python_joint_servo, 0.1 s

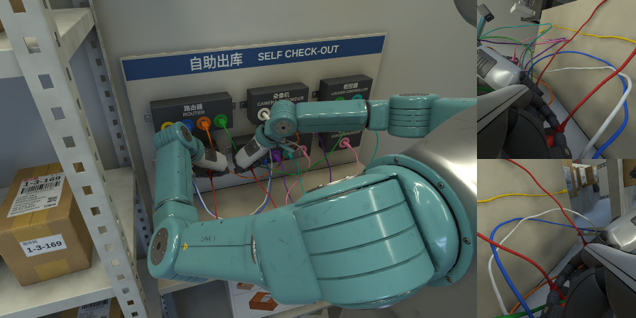R joints 82 -8 -86 51 58 -52 -36, 615 101 115, 52 -26 -81, 7 96 -27, 0, tips 19 36 106, 18 57 108, 6 45 63. L joints 51 27 -25 74 68 -74 -96, 628 222 114, 55 1 -83, 13 99 10, 1, tips 18 -35 106, 19 -57 108, 6 -45 63. Torso joints 285. Base. Camera -62 400 625, 78 -30 -54, -38 -93 -2
right.servo_j([1.430, -0.138, -1.501, 0.893, 1.019, -0.901, -0.622])
right.gripper.move(0.000)
right.move_thumb(0.019, 0.036, 0.106)
right.move_index(0.018, 0.057, 0.108)
right.move_middle(0.006, 0.045, 0.063)
left.servo_j([0.894, 0.476, -0.435, 1.284, 1.182, -1.295, -1.683])
left.gripper.move(0.001)
left.move_thumb(0.018, -0.035, 0.106)
left.move_index(0.019, -0.057, 0.108)
left.move_middle(0.006, -0.045, 0.063)
torso.move(0.285)
base.move(0.000, 0.000, 0.000)

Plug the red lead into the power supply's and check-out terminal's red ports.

right.servo_j([1.430, -0.139, -1.498, 0.881, 1.024, -0.897, -0.635])
right.move_thumb(0.019, 0.044, 0.102)
right.move_index(0.020, 0.048, 0.103)
right.move_middle(0.006, 0.044, 0.063)
left.servo_j([0.908, 0.470, -0.439, 1.267, 1.181, -1.301, -1.685])
left.gripper.move(0.000)
left.move_thumb(0.019, -0.045, 0.101)
left.move_index(0.020, -0.048, 0.103)
